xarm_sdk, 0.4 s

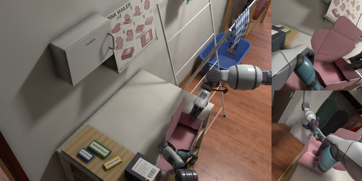R 568 -158 841, 9 36 -93, -9 93 35, 8, tips 21 38 153, 23 78 155, 9 54 86. L 552 46 812, 12 -83 -55, -99 -14 -1, 119, tips 21 22 147, 30 -134 152, 6 -128 154. Base. Camera 249 825 2094, 41 -55 -73, -80 -60 0
right.set_servo_cartesian([567.6, -157.7, 841.3, 159.2, 7.0, -176.9])
right.set_gripper_position(58)
right.move_thumb(21.2, 37.7, 153.2)
right.move_index(23.4, 78.2, 154.6)
right.move_middle(8.8, 54.1, 86.4)
left.set_servo_cartesian([551.8, 45.8, 812.3, -179.5, -56.9, -82.3])
left.set_gripper_position(850)
left.move_thumb(21.4, 22.3, 147.5)
left.move_index(29.9, -134.3, 151.8)
left.move_middle(5.9, -127.7, 154.2)
base.move(0.0, 0.0, 0.0)

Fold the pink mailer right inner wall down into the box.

right.set_servo_cartesian([567.7, -156.6, 841.0, 159.1, 7.0, -176.9])
right.set_gripper_position(0)
right.move_thumb(22.2, 42.1, 152.4)
right.move_index(23.3, 76.8, 154.3)
right.move_middle(8.7, 54.0, 84.9)
left.set_servo_cartesian([552.3, 44.1, 812.8, -179.9, -56.8, -82.3])
left.move_thumb(20.6, 21.7, 146.0)
left.move_index(30.1, -119.8, 156.5)
left.move_middle(5.9, -126.6, 155.3)
base.move(0.0, -0.1, 0.0)
